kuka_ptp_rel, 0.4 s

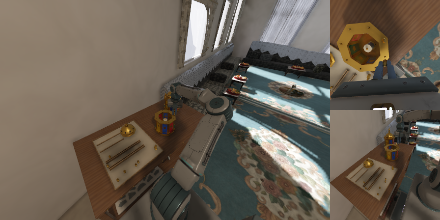R joints -92 -61 -106 86 -59 78 35, 439 -406 227, -1 0 -100, -71 -71 1, 11. Torso joints 530. Base. Camera -13 121 794, 58 -54 -61, -68 -74 1

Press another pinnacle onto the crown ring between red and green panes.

PTP_REL {A1 -0.23, A2 -0.26, A3 -0.17, A4 -0.40, A5 0.00, A6 0.06, A7 -0.15}
GRIP(0.3)
